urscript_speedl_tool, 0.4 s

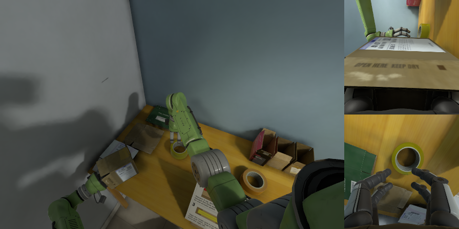R 19 708 500, 0 100 -1, -2 -1 -100, 43, tips 18 -30 147, 18 30 147, -18 30 146, -18 -29 147. L -236 681 317, 74 -5 67, 4 100 3, 106, tips 19 62 149, 18 -60 152, -18 -61 152, -18 61 151. Base. Camera 833, 0 73 68, 100 0 0

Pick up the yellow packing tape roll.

speedl(in_tool([0.002, 0.001, 0.000, 0.00, 0.00, 0.00]), a=5) # right
rq_move(167) # right
set_thumb([0.000, 0.000, 0.000]) # right
set_index([0.000, 0.000, 0.000]) # right
set_middle([0.000, 0.000, 0.000]) # right
set_ring([0.000, 0.000, 0.000]) # right
speedl(in_tool([0.002, -0.001, 0.000, 0.00, 0.00, 0.00]), a=5) # left
rq_move(0) # left
set_thumb([-0.004, -0.002, 0.000]) # left
set_index([0.000, 0.000, 0.000]) # left
set_middle([0.000, 0.000, 0.000]) # left
set_ring([0.000, 0.000, 0.000]) # left
set_base([0.000, 0.000, 0.000])
